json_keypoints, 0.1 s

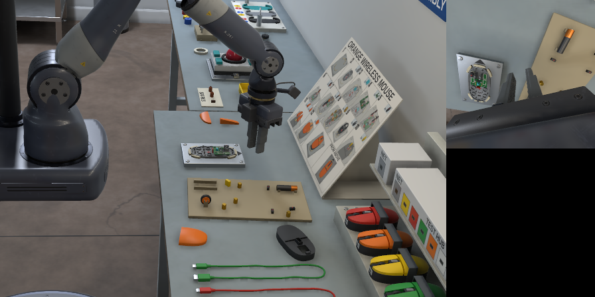R 532 27 887, -1 0 -100, 49 -87 0, 21. Base. Camera 176 -1511 1697, 16 87 -46, 99 -14 8
{"arm": {"points": [533.4, 27.0, 1006.9, 522.2, 44.6, 886.9, 542.6, 8.6, 886.8]}, "base": [0.0, 0.0, 0.000]}

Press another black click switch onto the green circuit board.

{"arm": {"points": [548.8, -11.4, 1005.8, 544.7, 8.7, 885.7, 552.7, -31.9, 885.8]}, "base": [-0.1, 0.0, 0.000]}
